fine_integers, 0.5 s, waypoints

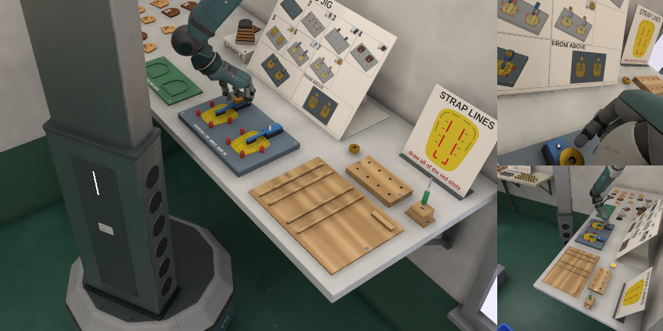R 208 -226 872, 27 4 -96, 12 -99 0, 26, tips 14 19 125, 15 74 125, 6 45 70. Base. Camera -982 -786 1823, 68 30 -67, 42 -91 2
20774,-22566,87237,-30844,-1896,-4317,2575,1401,1866,12458,1517,7408,12542,633,4474,6951,0,0,0

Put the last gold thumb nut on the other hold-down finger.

20755,-22586,89115,-30860,-1872,-4283,2354,1456,1986,12462,1517,7323,12545,596,4422,7420,1,0,2
